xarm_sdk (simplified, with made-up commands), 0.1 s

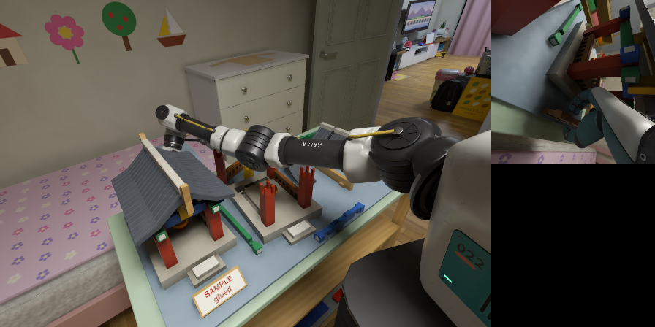R 538 -593 56, 55 -3 -84, -11 99 -11, 33, tips 15 23 124, 24 71 125, 6 71 126, -10 40 66, -21 39 59. Base. Camera 387 84 545, -16 -82 -55, -97 23 -7
arm.set_servo_cartesian([537.7, -593.1, 56.1, -172.6, 32.5, -169.6])
arm.set_gripper_position(295)
arm.move_thumb(14.8, 22.7, 124.1)
arm.move_index(23.6, 71.0, 124.9)
arm.move_middle(6.1, 70.9, 125.6)
arm.move_ring(-9.9, 40.3, 65.7)
arm.move_little(-21.3, 38.7, 59.1)
base.move(0.0, 0.0, 0.0)

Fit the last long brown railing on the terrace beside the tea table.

arm.set_servo_cartesian([537.1, -593.0, 52.9, -172.5, 32.5, -169.6])
arm.set_gripper_position(297)
arm.move_thumb(15.4, 22.8, 124.2)
arm.move_index(23.6, 71.1, 124.9)
arm.move_ring(-9.9, 40.3, 65.8)
arm.move_little(-21.3, 38.8, 59.4)
base.move(0.0, -0.1, 0.0)
